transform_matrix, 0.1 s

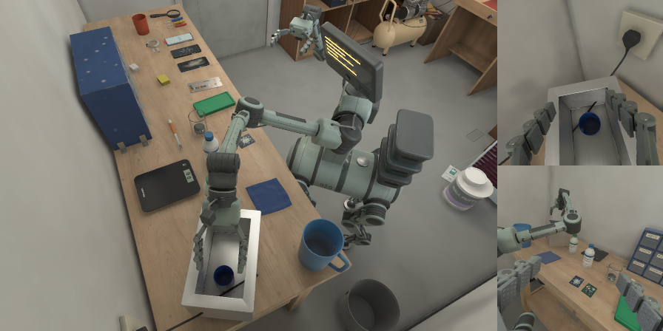R 379 -60 285, 18 97 -17, 98 -19 -5, 116. L 295 785 250, -20 69 -70, 96 27 -1, 84. Camera 160 951 943, 20 -54 -82, -94 -35 0
right matrix: 0.077 0.981 0.178 0.379 0.163 -0.189 0.968 -0.060 0.984 -0.045 -0.175 0.285; gripper: 0.116
left matrix: -0.184 0.962 -0.202 0.295 0.675 0.273 0.686 0.785 0.715 -0.011 -0.699 0.250; gripper: 0.084

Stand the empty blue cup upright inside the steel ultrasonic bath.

right matrix: 0.077 0.981 0.179 0.379 0.164 -0.189 0.968 -0.060 0.983 -0.045 -0.175 0.285
left matrix: -0.183 0.962 -0.201 0.297 0.673 0.272 0.688 0.778 0.717 -0.010 -0.697 0.280; gripper: 0.100
